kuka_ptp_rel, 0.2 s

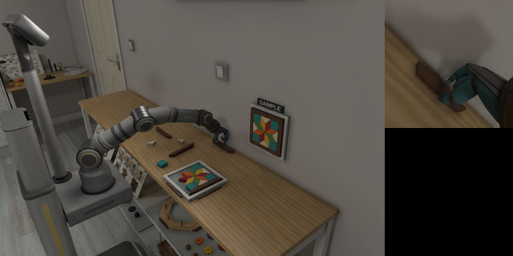R joints 26 55 27 59 -25 32 1, 690 -99 28, 3 -1 -100, 100 -3 3, 16, tips 13 19 104, 13 59 105, 5 36 63. Torso joints 440. Base. Camera -152 -1101 764, 50 75 -44, 82 -57 -5

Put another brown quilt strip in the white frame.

PTP_REL {A1 -0.10, A2 0.36, A3 -0.16, A4 -0.03, A5 -0.05, A6 -0.35, A7 0.02}
GRIP(15.8)
